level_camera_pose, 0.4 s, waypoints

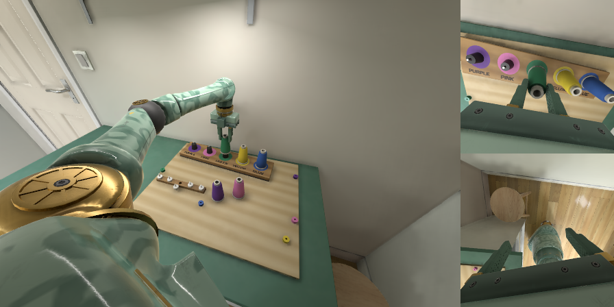R 446 325 -123, 0 100 -1, 3 -1 -100, 110. L -22 403 604, 0 100 0, 93 0 -38, 35. Base. Head 48 39. Camera 545, 0 63 78, 100 0 0
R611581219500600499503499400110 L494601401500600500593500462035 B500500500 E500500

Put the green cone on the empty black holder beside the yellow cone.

L494608401500600500593500462000 E499500
